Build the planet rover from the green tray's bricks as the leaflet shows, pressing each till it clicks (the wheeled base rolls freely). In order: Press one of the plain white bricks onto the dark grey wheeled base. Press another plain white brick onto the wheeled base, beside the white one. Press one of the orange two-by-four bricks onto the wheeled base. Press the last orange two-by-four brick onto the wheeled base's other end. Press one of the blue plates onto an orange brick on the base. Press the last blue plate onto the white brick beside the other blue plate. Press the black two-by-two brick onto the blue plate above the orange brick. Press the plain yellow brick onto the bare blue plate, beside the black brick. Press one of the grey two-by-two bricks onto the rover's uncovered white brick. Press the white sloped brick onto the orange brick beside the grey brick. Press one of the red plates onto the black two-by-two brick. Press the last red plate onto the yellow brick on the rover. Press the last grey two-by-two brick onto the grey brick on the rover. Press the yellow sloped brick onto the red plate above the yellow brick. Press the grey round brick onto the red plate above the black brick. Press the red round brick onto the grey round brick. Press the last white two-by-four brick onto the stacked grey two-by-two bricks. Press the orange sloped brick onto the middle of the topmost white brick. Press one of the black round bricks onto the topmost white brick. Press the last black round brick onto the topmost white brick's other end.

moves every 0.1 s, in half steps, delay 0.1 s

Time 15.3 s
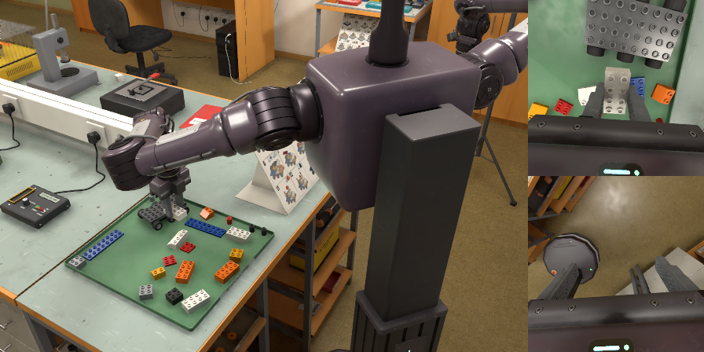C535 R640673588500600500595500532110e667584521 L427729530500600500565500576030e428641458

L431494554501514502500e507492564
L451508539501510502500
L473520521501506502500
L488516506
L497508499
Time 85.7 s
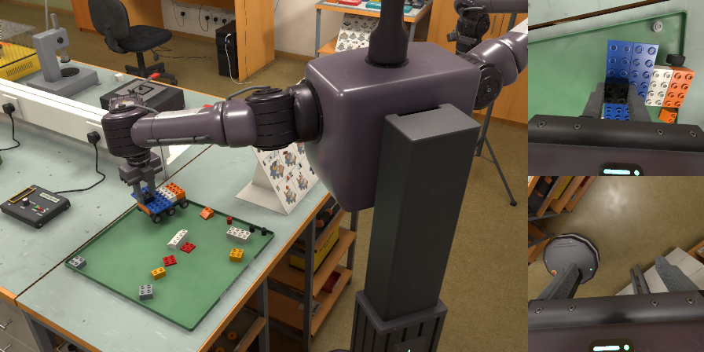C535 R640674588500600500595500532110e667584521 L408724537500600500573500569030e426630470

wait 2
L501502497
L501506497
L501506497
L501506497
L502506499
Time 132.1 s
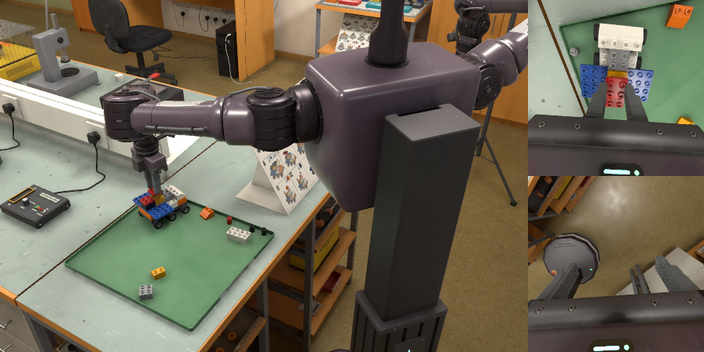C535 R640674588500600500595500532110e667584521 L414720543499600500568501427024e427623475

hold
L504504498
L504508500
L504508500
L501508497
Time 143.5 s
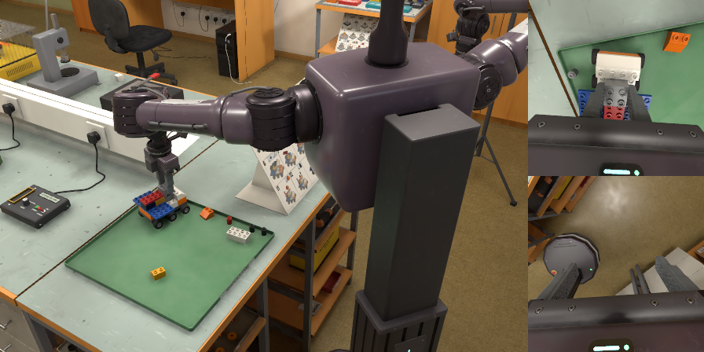C535 R640674588500600500595500532110e667584521 L421725550500600500569500427030e429625482

L501502497
hold
L499504498
L499508498
L500512496
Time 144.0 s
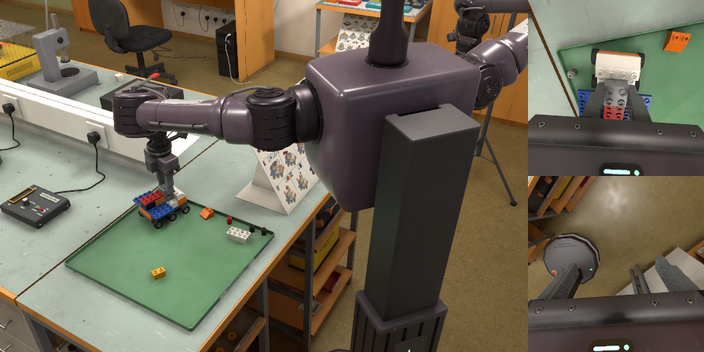C535 R640674588500600500595500532110e667584521 L421725549500600500569500427030e429626482

L499518494
L498524492
L499522494
hold
hold
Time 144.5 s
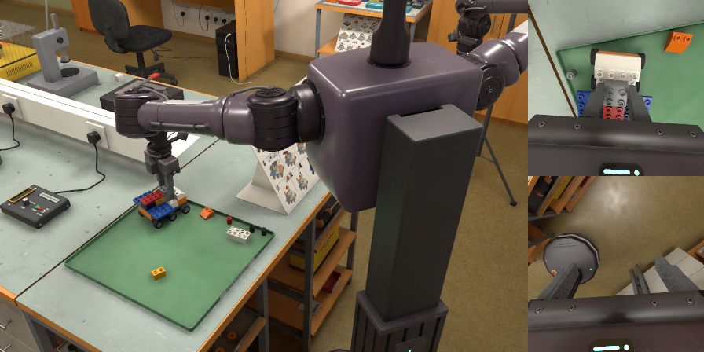C535 R640674588500600500595500532110e667584521 L421726549500600501569501427030e429626482

hold
L499510494
L500500496498500501510
L500498496500500500509
hold
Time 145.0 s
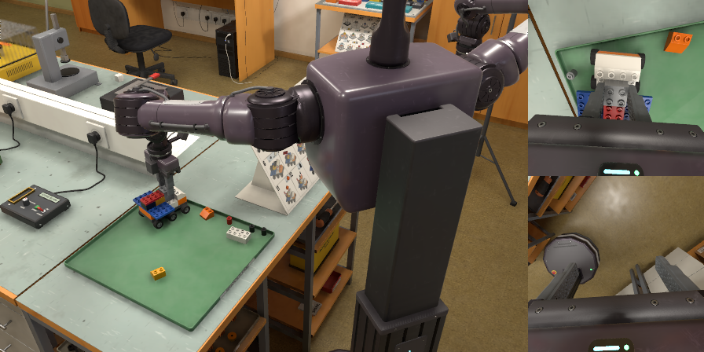C535 R640674588500600500595500532110e667584521 L421726549500600500569500427030e429626482

L501498497500500500500
L501498497
hold
hold
hold
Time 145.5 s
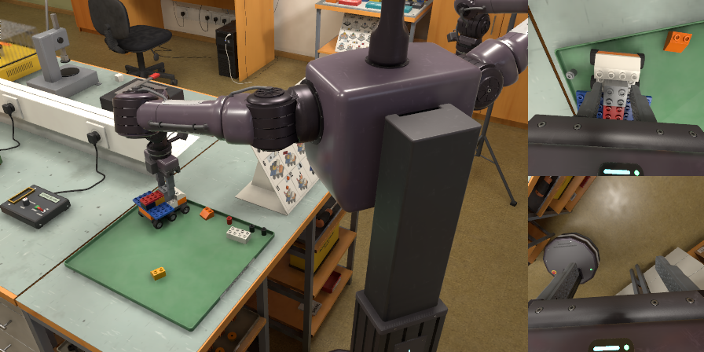C535 R640674588500600500595500532110e667584521 L421726549500600500569500427039e429626482

L501476497
L501452497500500500505
L500434491500496500500
L502430478500490500500e491464478
L502460447500470500500e485474454
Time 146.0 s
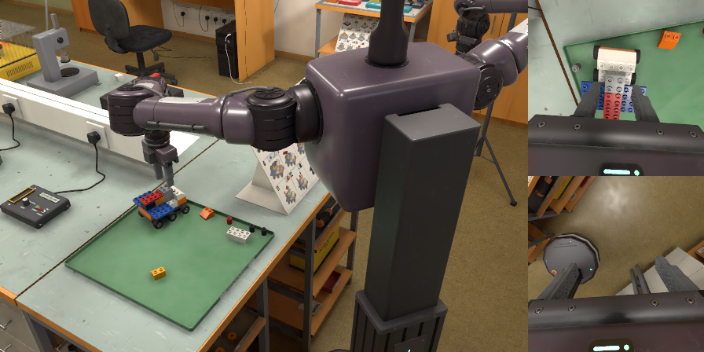C535 R640674588500600500595500532110e667584521 L421715548500600501570501429044e428623479

L501498416500452500500e482494431
L502520400499442498500
L501526398500440500500
L503530397500440500500
L504532401500442500500
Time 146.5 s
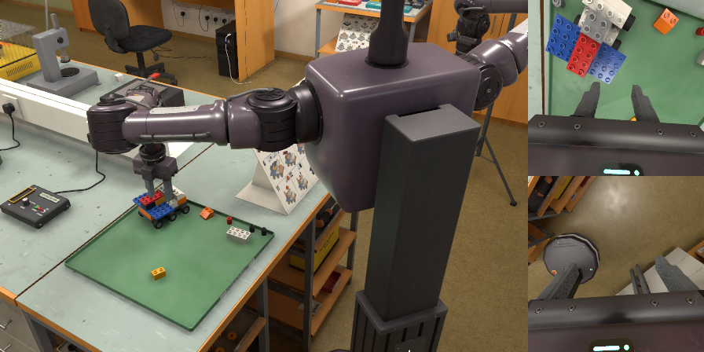C535 R640673588500600500595500532110e667584521 L421716525499600500595501470044e424620458

L503534402500442500500
L503536402499442498500
L503538402501442497500
L504540403500444500500
L504542408500446500500
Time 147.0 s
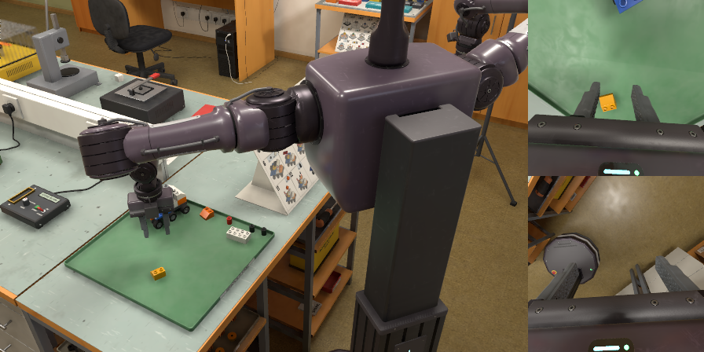C535 R640674588500600500595500532110e667584521 L422726498500600500597500526044e427620436

L503542419500452500500
L501538445500468500500
L501532472500484500500
L501520488
hold
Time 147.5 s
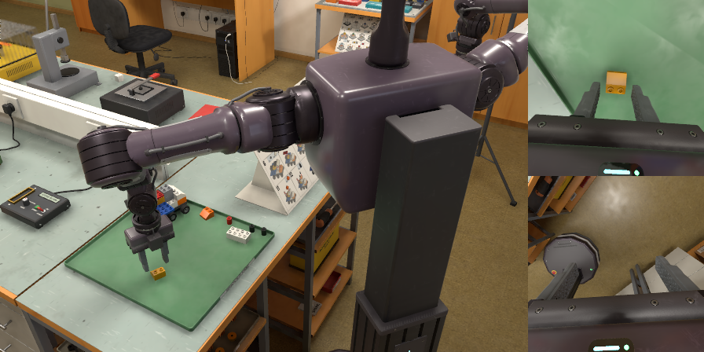C535 R640674588500600500595500532110e667584521 L423737482500600500584500555044e430618427

hold
hold
L502512499
L503526501
L503528501
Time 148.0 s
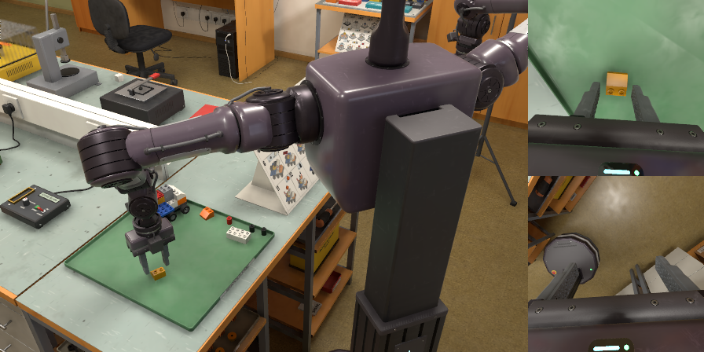C535 R640674588500600500595500532110e667584521 L423739482500600500584500554044e430618428

L501524497
L501514497
hold
hold
L501498497501500502460
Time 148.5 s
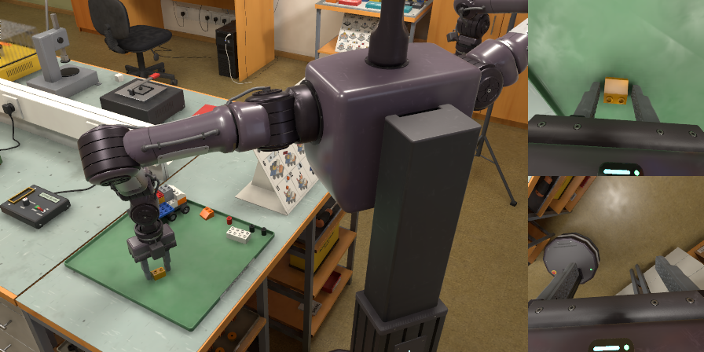C535 R640674588500600500595500532110e667584521 L423744482500600500584500554044e429619431

L500500500501500502460
L502500499500500500460
hold
hold
L499498498502500499464
